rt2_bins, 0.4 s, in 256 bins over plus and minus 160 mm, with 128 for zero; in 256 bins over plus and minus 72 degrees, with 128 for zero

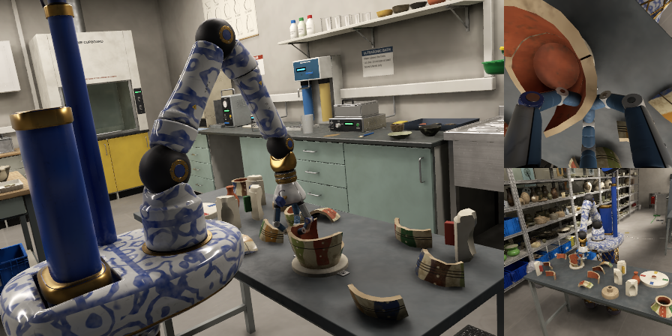R 408 8 73, 0 -11 -99, -12 99 -10, 6, tips 0 -19 132, 6 4 132, -5 4 131. Base. Camera -279 -873 499, 53 82 -20, 82 -56 -13

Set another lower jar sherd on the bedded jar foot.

0 128 128 129 128 128 128 239 128 121 131 136 133 134 121 133 134 128 128 128
